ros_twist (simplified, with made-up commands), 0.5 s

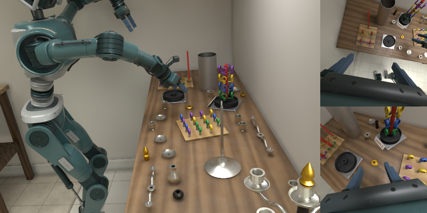R 593 -116 930, 57 35 -74, 50 -86 -2, 60. L 437 261 1175, 41 -10 -91, -25 -97 0, 110. Base. Camera 322 -1397 1439, 12 90 -41, 98 -17 -10

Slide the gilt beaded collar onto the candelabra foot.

right_twist: {linear: {x: 0.080, y: 0.069, z: -0.120}, angular: {x: 0.08, y: -0.13, z: 0.12}}
right_gripper: {position: 0.060}
left_twist: {linear: {x: 0.000, y: 0.000, z: 0.000}, angular: {x: 0.00, y: 0.00, z: 0.00}}
left_gripper: {position: 0.110}
cmd_vel: {linear: {x: 0.000, y: 0.000}, angular: {z: 0.000}}
